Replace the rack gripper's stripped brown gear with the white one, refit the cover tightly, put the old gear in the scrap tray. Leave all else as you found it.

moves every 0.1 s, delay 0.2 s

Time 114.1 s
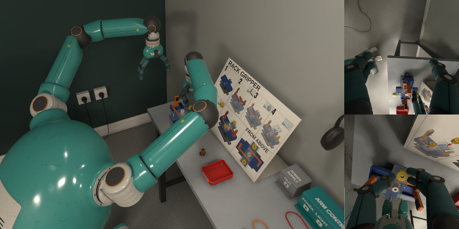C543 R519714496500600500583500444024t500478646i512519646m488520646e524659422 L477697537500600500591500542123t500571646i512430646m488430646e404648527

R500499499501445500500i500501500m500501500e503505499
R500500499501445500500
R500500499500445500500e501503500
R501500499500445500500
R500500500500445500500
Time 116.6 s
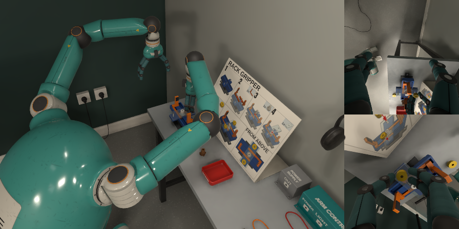C543 R520713497500600500477500403026t500478646i512521647m488521646e527671423 L477697537500600500591500542123t500571646i512430646m488430646e404648527

R500500500500500500500
hold
Rt500505500i500496500m500496500
Ri500495500
R500500500500501500500t500505500m500495500
R500500500500502500500i500495500m500495500
R500500499500504500500t500500499i500495500m500495500
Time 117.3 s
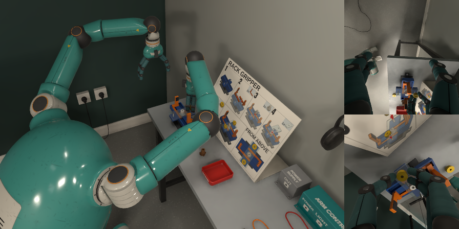C543 R520713497500600500481500402021t500481646i512519647m488519646e527671424 L477697537500600500591500542123t500571646i512430646m488430646e404648527

R500500499500509500500i500499500m500498500
R500500500500517500500t500508497i500497498m500497498e500497498
R501500500500533500500t500515495i500493497m500493497
R501500500500547500500t500519493i500489496m500489496
R501500499499554500500i500489496m500489496e499496500
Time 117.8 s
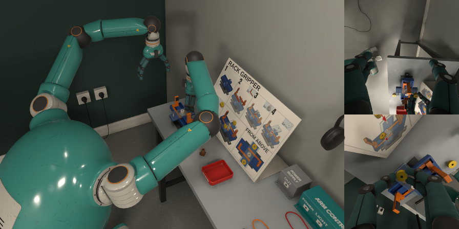C543 R520713496500600500466500406017t500481645i512516647m488515647e527671423 L477697537500600500591500542123t500571646i512430646m488430646e404648527

R500500499499555500500
R500500499500555500500i500489496
R500500498500555500500t500515494e501495498
R500500498499555500500
R500500499499555500500
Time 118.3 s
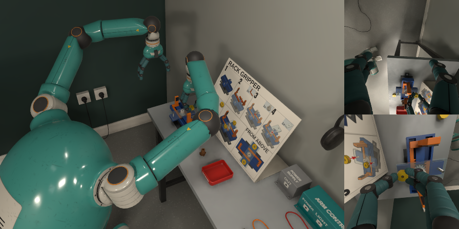C543 R520713496500600500403500474014t500484645i512515646m488515646e527670423 L477697537500600500591500542123t500571646i512430646m488430646e404648527

R500500499500555500500e500495499
R500500499500555500500
R499500499500555500500
R499500499499555500500
R499500499499555500500e498493500
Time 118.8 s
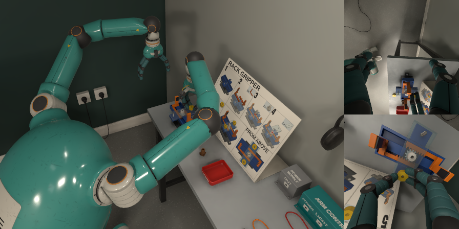C543 R520713496500600500428500569014t500484645i512515646m488515646e527667422 L477697537500600500591500542123t500571646i512430646m488430646e404648527

R499500500500555500500
R500500500500554500500
R500500500499555500500
R500500500499555500500e498495500
R500500500500555500500
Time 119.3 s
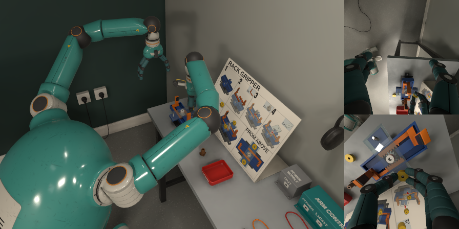C543 R519713496500600500522500598014t500484645i512515646m488515646e527665422 L477697537500600500591500542123t500571646i512430646m488430646e404648527

R500500500500555500500e498492499
R500500500499555500500
R500500500499556500500
R501500500500555500500
R501500500500555500500e498493499
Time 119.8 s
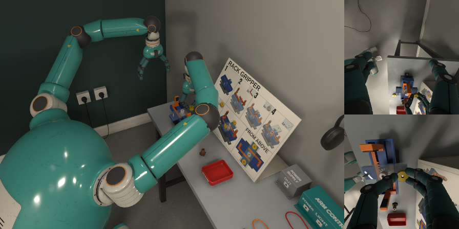C543 R519714496500600500595500532014t500484645i512515646m488515646e525662422 L477697537500600500591500542123t500571646i512430646m488430646e404648527

R501500500499555500500
R501500500499555500500
R501500499499551500500e497493499
R500500499500532500500
R500500499500512500500
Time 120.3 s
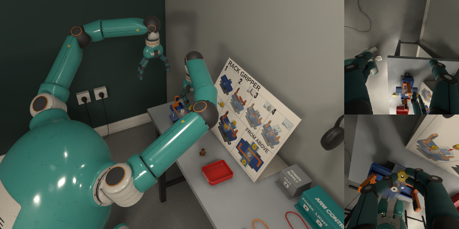C543 R519714497500600500576500435014t500484645i512515646m488515646e524660422 L477697537500600500591500542123t500571646i512430646m488430646e404648527

hold
hold
Rt500512496i500492497m500491497
R500500499500498500500t500504499i500497499m500497499
R500500499500497500500t500499500i500501500m500501500
R500501499500496500500t500498500i500502500m500502500
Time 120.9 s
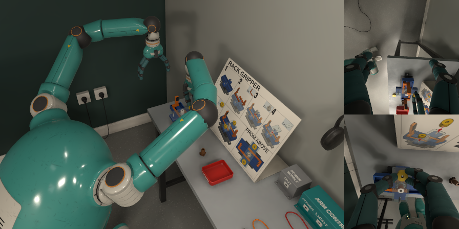C543 R519714497500600500554500416014t500484645i512515646m488515646e524658422 L477697537500600500591500542123t500571646i512430646m488430646e404648527

R500501499500491500500t500497499i500503500m500504500
R500500499500482500500t500497499i500505500m500505500
R499500500500466500500t500497499m500504500
R499500500500453500500t500498500
R499500500500447500500e501504500
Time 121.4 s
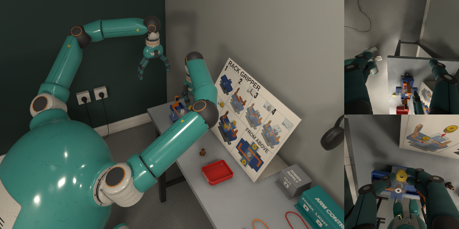C543 R519714496500600500566500425021t500480645i512518646m488518646e524659421 L477697537500600500591500542123t500571646i512430646m488430646e404648527

R500500499501445500500m500501500
R500500499501445500500
R500500499500445500500e502505499
R500500500500445500500
R500500500500445500500
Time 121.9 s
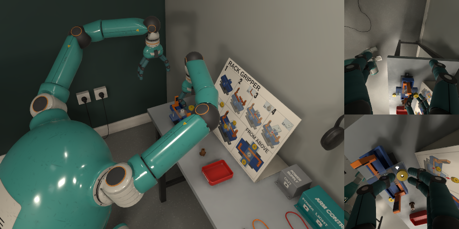C543 R519714496500600500599500512026t500478645i512521646m488521646e526662421 L477697537500600500591500542123t500571646i512430646m488430646e404648527

R501501499500445500500e502505499
R501500499501446500500
R501500500501445500500e501502501
R501500500500445500500
R501500500500445500500
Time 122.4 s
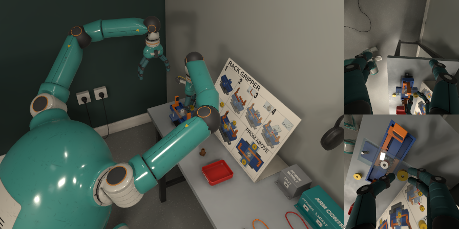C543 R519714496500600500541500591026t500478645i512521646m488521646e527665421 L477697537500600500591500542123t500571646i512430646m488430646e404648527

R501500500500445500500
R500500500500446500500e500503502
R500500501500446500500
R500500501501445500500e500501502
R501500501501445500500
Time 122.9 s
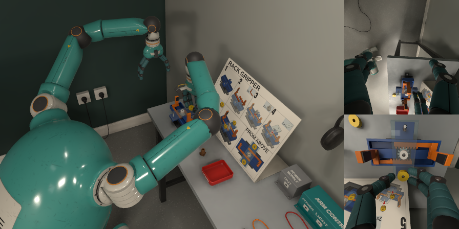C543 R520714496500600500443500582026t500478645i512521646m488521646e527667422 L477697537500600500591500542123t500571646i512430646m488430646e404648527

R501499500500445500500
R500500500500445500500
R500501501500446500500e500503500
R500501501500446500500
R500500501501445500500
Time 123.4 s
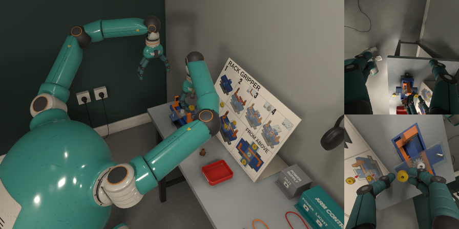C543 R520713496500600500400500493026t500478645i512521646m488521646e527670423 L477697537500600500591500542123t500571646i512430646m488430646e404648527

R499500501501445500500e500502501
R499500501500445500500
R499500500500449500500
R499499500500468500500
hold
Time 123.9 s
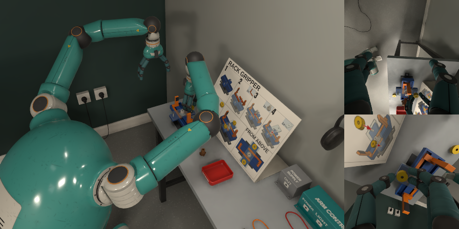C543 R520714497500600500454500411026t500478645i512521646m488521646e527671423 L477698537500600500591500542123t500571646i512430646m488430646e404648527

R500500500500498500500
hold
hold
R500500500500501500500t500504500i500496500m500497500
Rm500496500
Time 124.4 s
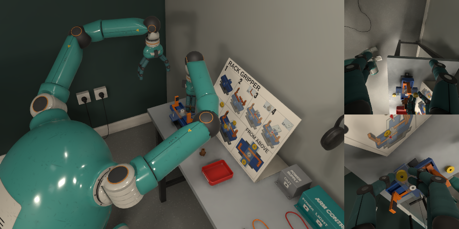C543 R520714496500600500481500402026t500478645i512521646m488521646e527672424 L477697537500600500591500542123t500571646i512430646m488430646e404648527

R501500500500502500500t500505500i500496500e500497498
R501500500500504500500t500505500i500495500m500496500e500497498
R500500500500509500500t500499500m500496500e500497498
R500501500500518500500i500495500m500496500
R500500500500535500500i500501500m500499500
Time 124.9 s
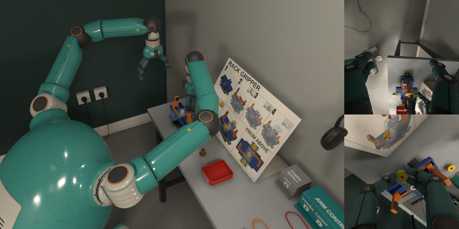C543 R520714497500600500476500403017t500482646i512516646m488517646e527671424 L477697537500600500591500542123t500571646i512430646m488430646e404648527

R501500500500550500500t500512496i500494498m500494498
R500500500500557500500t500523491i500486494m500486494e500497500
R500500500499558500500t500529486i500479490m500479490
R500500500499559500500t500526487m500478490
R499500500500559500500i500481491m500477490e500495498
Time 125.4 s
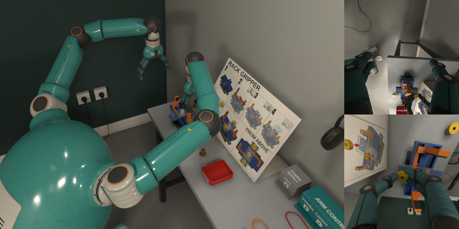C543 R520714496500600500414500450014t500484645i512514646m488516647e527670423 L477697537500600500591500542123t500571646i512430646m488430646e404648527

R499500500500559500500
R500500501500558500500i500482492
R500500501500558500500e499494499
R500500501500559500500
R501500501499559500500
